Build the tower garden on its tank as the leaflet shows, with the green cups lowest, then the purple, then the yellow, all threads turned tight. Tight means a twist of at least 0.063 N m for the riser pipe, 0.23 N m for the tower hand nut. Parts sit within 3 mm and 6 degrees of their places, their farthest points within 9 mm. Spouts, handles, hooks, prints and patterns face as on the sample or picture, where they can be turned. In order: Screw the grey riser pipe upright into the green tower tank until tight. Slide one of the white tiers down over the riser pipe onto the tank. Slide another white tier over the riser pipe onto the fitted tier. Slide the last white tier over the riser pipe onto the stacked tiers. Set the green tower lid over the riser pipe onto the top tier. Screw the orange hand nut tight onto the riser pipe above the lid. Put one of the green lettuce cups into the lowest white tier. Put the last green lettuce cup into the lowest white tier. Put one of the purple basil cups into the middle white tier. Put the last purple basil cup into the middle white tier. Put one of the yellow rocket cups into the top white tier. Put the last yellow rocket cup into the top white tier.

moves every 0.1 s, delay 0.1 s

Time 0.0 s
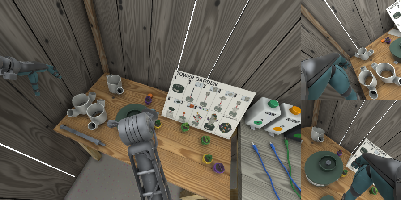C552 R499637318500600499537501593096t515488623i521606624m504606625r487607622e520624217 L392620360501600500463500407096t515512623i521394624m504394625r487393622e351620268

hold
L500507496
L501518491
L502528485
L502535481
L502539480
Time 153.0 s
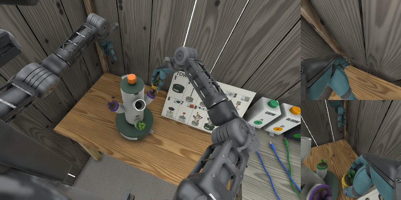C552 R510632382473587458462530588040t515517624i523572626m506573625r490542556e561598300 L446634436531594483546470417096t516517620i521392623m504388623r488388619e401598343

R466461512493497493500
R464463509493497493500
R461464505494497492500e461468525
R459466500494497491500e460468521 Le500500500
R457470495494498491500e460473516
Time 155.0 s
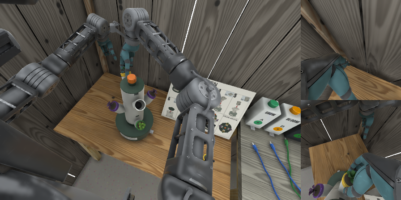C552 R476613374499578438468559574040t515517624i523572626m506573625r490543555e537584316 L446634436531594483546470417096t516517620i521392623m504388623r488388619e401598343

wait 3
Rt502511499i500494499m500495499
R500500500t501504500i500498500m500498500
Rt500499500i500501500m500501500
Rt499497500i499503500m500503500
R500500500t500495500i499505500m500505500
R500498502t500484499i500520499m500518499r500498505
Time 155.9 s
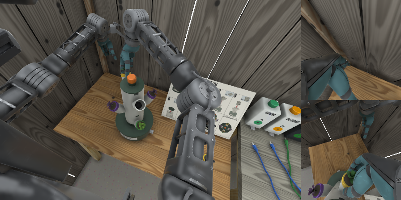C552 R476613374499578438468559574044t515515625i524573626m506574625r490543555e537584316 L446634436531594483546470417096t516517620i521392623m504388623r488388619e401598343

R500486511t500489500i500516500m500515500r500497506
R504475519501498500500r500497507
R520476516504492503500i500502500r500500506 Li501496498
R538486507506487506500t500501500
R550499494506485508500
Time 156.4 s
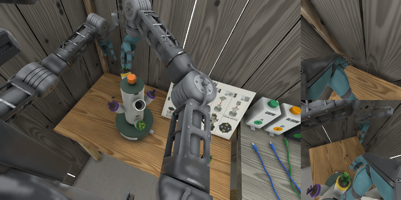C552 R479605380500580440463556574073t515502625i523591626m506590625r490540563e533579317 L446634436531594483546470417096t516517620i521392623m504388623r488388619e401598343

R551509485506484508500r500500501e548515478
R549515480507483507500
R547517477507483507500
R545519475506483507500
R544520475506483506500
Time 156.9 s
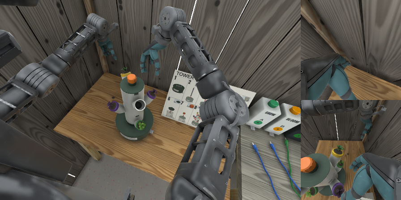C552 R506610373505587451435540564073t515503625i523591626m506591625r490540566e557587305 L446634436531594483546470417096t516517620i521392623m504388623r488388619e401599343

R543521474506483506500
R542522472506483506500e530515463
R541524471506483506500e528510462
R539524471506483505500e524510462
R538525470506482505500e520510463
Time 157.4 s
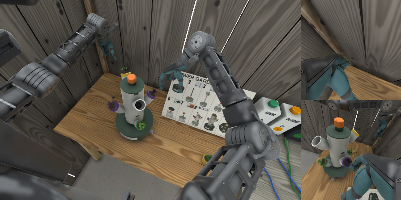C552 R530622358508593465413524544073t515503625i523591626m506591625r490540566e575596286 L446634436531594483546470417096t516517620i521392623m504388623r488388619e401598343

R537525469506482505500e518507463
R536526468505482505500
R536527467505482504500
R534528466505482504500
R533528466505482504500
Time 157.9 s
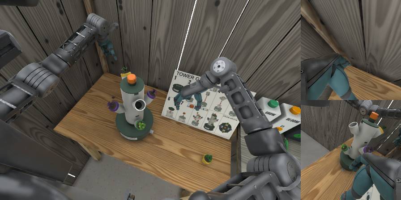C552 R550636342509597479402512514073t515503625i523591626m506591625r490540566e584599266 L446634436531594483546470417096t516517620i521392623m504388623r488388619e401599343

R531529466505482504500
R530530465505481504500
R529532464504481503500
R527533464504482503500
R525534465504481504500
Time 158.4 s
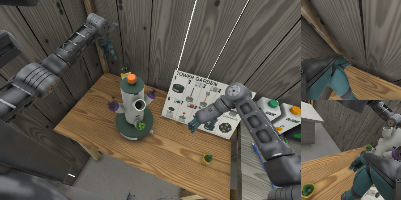C552 R569654321507599492403505477073t515503625i523591626m506591625r490540566e589597246 L446634436531594483546470417096t516517620i521392623m504388623r488388619e401599343

R523535465503481503500
R520537465503481503500
R517539467503482503500
R512537475502484503500
R507531485502487502500
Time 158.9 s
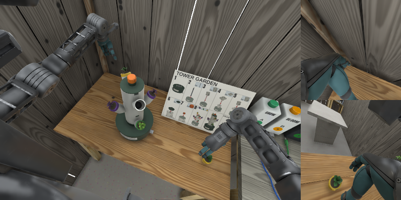C552 R581675303501600499416501445073t515503625i523591626m506591625r490540566e590596239 L446634436531594483546470417096t516517620i521392623m504388623r488388619e401599343

R503518494501493501500
R501506498500498500500
hold
hold
R501507501t500504500i500496500m500495500
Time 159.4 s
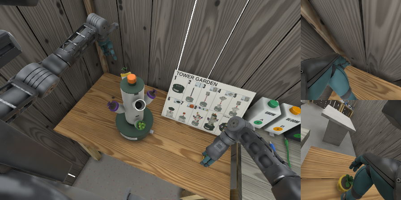C552 R582681300500600500422500438073t515503625i523591626m506591625r490540566e589597239 L446634436531594483546470417096t516517620i521392623m504388623r488388619e401599343

R502514500
R501516500t500504500i500496500m500495500
R501513500t500504500i500496500m500495500
R501508500t500504500i500496500m500495500
Rt500504500i500496500m500495500
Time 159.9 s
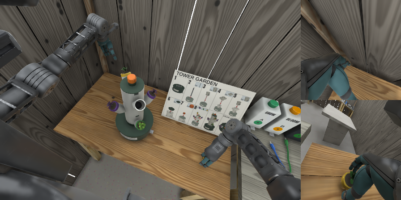C552 R582687300500600500422500438062t515508625i523586625m506584625r490540566e589600241 L446634436531594483546470417096t516517620i521392623m504388623r488388619e401599343

Rt500504500i500495500m500495500
Rt500504500i500495500m500495500
Rt500504500i500495500m500495500
Rt500504500i500495500m500495500
Rt500504500i500495500m500495500 Li500496498
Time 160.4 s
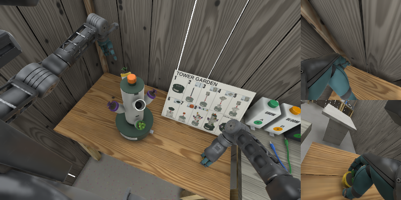C552 R582688300500600500422500438049t515514625i523579626m506576625r490540566e589601241 L446634436531594483546470417096t516517620i521392623m504388623r488388619e401599343

Rt500504500i500495500m500495500
Rt500499500i500495500m500501500
Ri500495500m500501500
Rt500501500i500499500m500499500
Rt500509499i500498499m500495499
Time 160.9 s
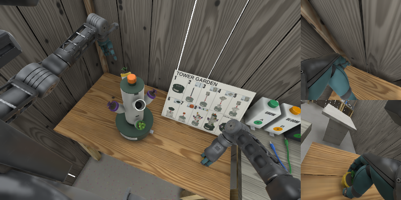C552 R582688300500600500422500438044t515514625i523572626m506574626r490540566e589601241 L446634436531594483546470417096t516517620i521392623m504388623r488388619e401599343

Rt501515498i500496499m500493498r500500497
Rt501517497i499493498m500492497
Rr500500497
Ri499492499m500491498r500500497
hold
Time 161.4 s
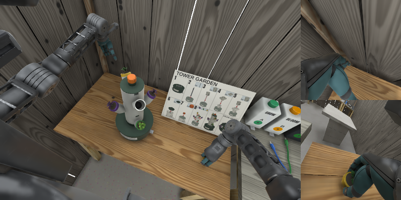C552 R582688300500600500422500438040t515517624i523571625m506573625r490540563e589601241 L446634436531594483546470417096t516517620i521392623m504388623r488388619e401599343

Rr500500497
hold
Rr500501497
hold
R499497500
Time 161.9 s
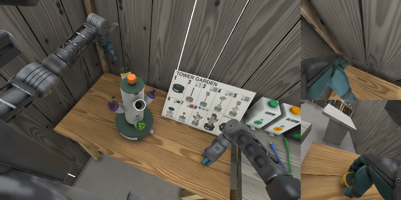C552 R582688300500600500422500438040t515516624i524571626m507572626r490541558e589601241 L446634436531594483546470417096t516517620i521392623m504388623r488388619e401599343

R496484502r500501498
R492470505501499501500
R481463511503498503500
R470461517503498504500
R463464518504498504500e501493503
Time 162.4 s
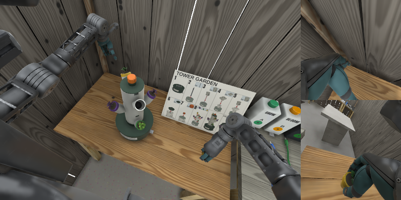C552 R576675304497600503423500436040t515516624i524571626m507572626r490542556e589597239 L446634436531594483546470417096t516517620i521392623m504388623r488388619e401599343

R461466518505498503500e501493504
R461466516505498503500
R460466515505498504500
R459465514506497504500
R460465513507497503500
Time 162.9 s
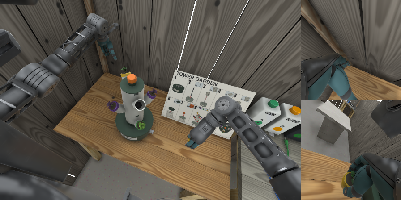C552 R554656313491599512425501433040t515516624i524571626m507572626r490542556e590594241 L446634436531594483546470417096t516517620i521392623m504388623r488388619e401598343

R460464511507497503500
R460464509508497503500
R461463507508497503500
R462462506509497502500
R462462505509497502500
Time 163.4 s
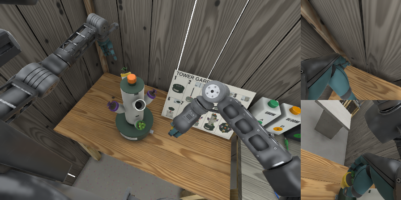C552 R532635319486596526429508430040t515516624i524571626m507572626r490542556e589594246 L446634436531594483546470417096t516517620i521392623m504388623r488388619e401598343

R462462504510497502500e499499515
R462461502510497502500e499497517
R462461501511496502500
R462461501511496502500
R463463501511496501500
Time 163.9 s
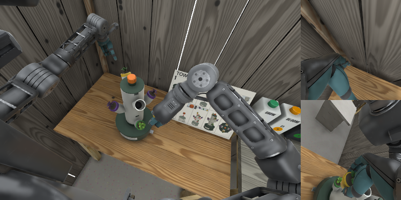C552 R511614320481588543433520428040t515517624i524571626m507572626r490542556e588594256 L446634436531594483546470417096t516517620i521392623m504388623r488388619e401599343

R468475503509497501500
R474487506507497501500
R485495504504498501500
R495499502
hold
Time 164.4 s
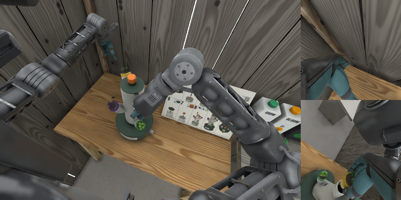C552 R497604323477582553436529428040t515517624i524571626m507572626r490542556e584595269 L446634436531594483546470417096t516517620i521392623m504388623r488388619e401599343

Rt502516497m499492497r500501500
R500501501
R499505504
R497510508500499501500 Li500496498
R496512510
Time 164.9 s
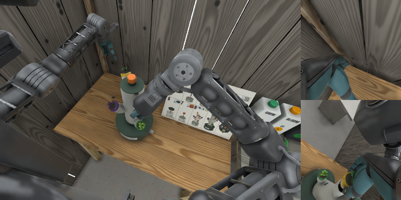C552 R497605324477582553437528428040t516517624i523571626m506572625r490543556e584596270 L446634436531594483546470417096t516517620i521392623m504388623r488388619e401599343

R497513510
R498512509
R497511507
R497509506t500516498m500492498
R498507505
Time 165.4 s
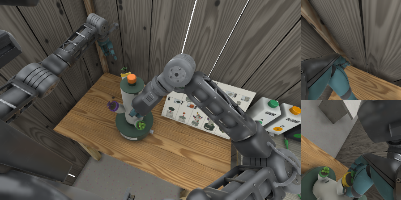C552 R495612329476582552437528428040t516517624i523571626m506572625r490543556e582599272 L446634436531594483546470417096t516517620i521392623m504388623r488388619e401599343

hold
hold
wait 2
Rt500508499i500496499m500496499
R500500500t499500500i500499500m500499500
Rt500498500i500502500m500502500
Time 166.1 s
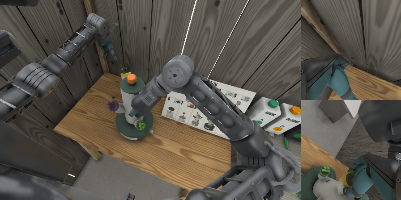C552 R494613329476582552437528428040t516516624i524571626m506572625r490543556e582600273 L446634436531594483546470417096t516517620i521392623m504388623r488388619e401599343

Rt500496500i500504500m500504500
Rt500491500i500514500m500512500r500499502
R501497499t500489500i500515500m500513500r500498506
R504487492t500494500i500510500r500497507e504491495
R508475483t500499500r500498506
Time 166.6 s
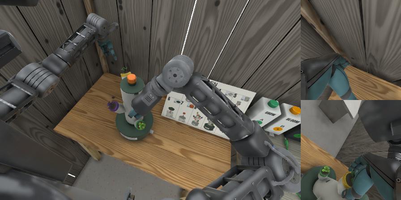C552 R495613329476582552437528428061t515507625i524584626m506583626r490542558e582600272 L446634436531594483546470417096t516517620i521392623m504388623r488388619e401599343

R512470472r500499504
R514471466r500500503
R514480466
R512490471
R506497483
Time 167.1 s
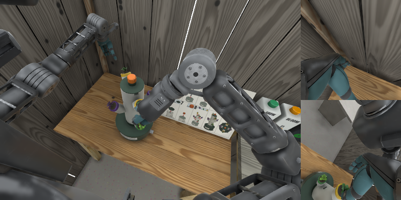C552 R501599315476581553437528428066t515506625i524587626m506587626r490540565e587592261 L446634436531594483546470417096t516517620i521392623m504388623r488388619e401598343

hold
R500500500
hold
hold
hold
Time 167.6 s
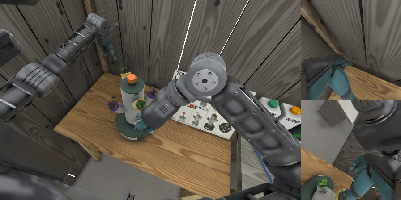C552 R503598310476582553437528428066t515506625i524587626m506587626r490540566e589590256 L446634436531594483546470417096t516517620i521392623m504388623r488388619e401598343

hold
hold
hold
hold
hold
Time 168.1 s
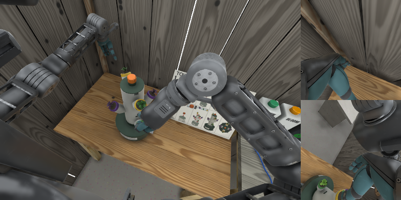C552 R503598310476582553437528428066t515506625i524587626m506587626r490540566e589590256 L446634436531594483546470417096t516517620i521392623m504388623r488388619e401598343

hold
hold
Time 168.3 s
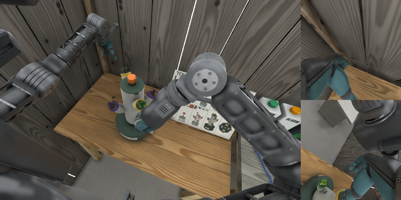C552 R503598310476582553437528428066t515506625i524587626m506587626r490540566e589590256 L446634436531594483546470417096t516517620i521392623m504388623r488388619e401598343

hold
hold
hold
hold
hold
hold
hold
hold
hold
Li500496498
done
